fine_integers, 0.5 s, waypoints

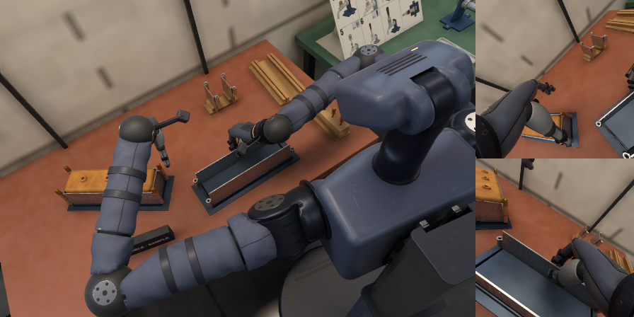R 433 203 71, 5 27 -96, 94 32 13, 1, tips 15 38 124, 20 55 126, 4 53 125, -13 50 121, -28 50 109. L 445 400 213, 0 0 -100, -100 0 0, 96, tips 15 12 123, 24 -105 124, 6 -106 125, -10 -40 67, -21 -38 61. Base. Camera -178 318 946, 55 -10 -83, -37 -92 -13
43292,20326,7123,-17313,-24492,-3790,103,1520,3800,12407,2012,5513,12591,421,5292,12490,-1295,4987,12129,-2769,4988,10874,44473,40025,21263,22210,-22216,8,9600,1511,1231,12298,2386,-10540,12434,594,-10621,12529,-996,-3962,6742,-2107,-3841,6110,0,0,0

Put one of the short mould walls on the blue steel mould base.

43301,20359,7061,-17313,-24486,-3792,2109,1512,2903,12402,2013,6473,12483,420,6494,12472,-1297,6449,12121,-2750,6672,10919,44495,40031,21258,22209,-22216,7,9600,1507,1204,12307,2351,-10558,12427,551,-10622,12529,-986,-4063,6616,-2123,-3946,6007,1,1,-2
